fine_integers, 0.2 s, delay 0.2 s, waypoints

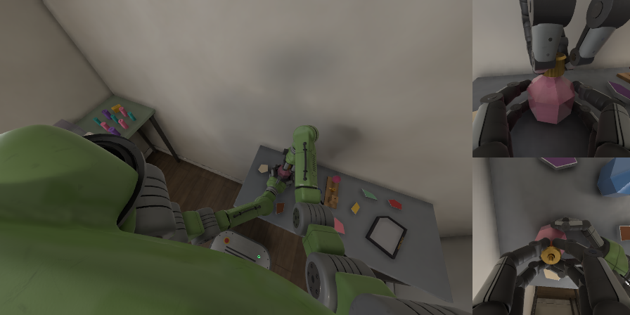R 561 -61 91, 0 0 -100, -99 -13 0, 2, tips 19 -8 144, 18 10 144, -18 9 145, -18 -10 145. L 558 -61 31, 95 -20 -22, -21 -98 0, 61, tips 19 39 146, 18 -37 146, -18 -39 146, -18 38 146. Base. Camera 97 27 819, 48 21 -85, 40 -92 0
56109,-6103,9127,23654,-20654,-52,194,1937,-837,14433,1842,957,14432,-1842,937,14467,-1842,-975,14467,55847,-6056,3092,23439,-2430,18710,6054,1851,3913,14607,1842,-3740,14617,-1842,-3882,14606,-1842,3768,14622,0,0,0

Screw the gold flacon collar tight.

56135,-6112,9193,12555,-28813,56,0,1845,546,13718,1842,-1156,13326,-1842,-1398,13256,-1842,1341,13259,55760,-5991,3157,23545,-2502,18669,4688,1842,627,13652,1842,740,12888,-1842,679,12936,-1842,-828,12921,-18,42,5
